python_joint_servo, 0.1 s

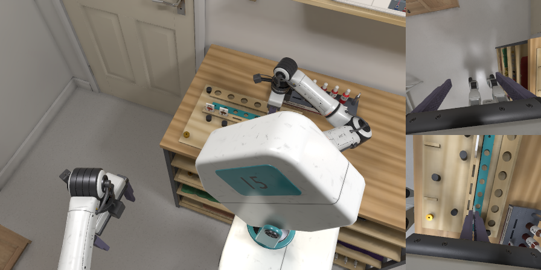R joints -51 43 69 123 -110 111 -15, 157 -548 94, 0 0 -100, 3 -100 0, 5. L joints 117 25 -94 94 -65 96 -111, 432 86 306, 0 0 -100, 0 -100 0, 128. Torso joints 390. Base. Camera 128 234 1172, 19 -47 -86, -93 -38 0
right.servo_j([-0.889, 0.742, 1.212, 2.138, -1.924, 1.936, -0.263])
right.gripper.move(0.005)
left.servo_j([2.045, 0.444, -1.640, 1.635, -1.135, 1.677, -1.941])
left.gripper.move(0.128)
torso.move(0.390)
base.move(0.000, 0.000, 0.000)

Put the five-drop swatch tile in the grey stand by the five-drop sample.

right.servo_j([-0.918, 0.747, 1.290, 1.995, -1.937, 1.922, -0.416])
right.gripper.move(0.000)
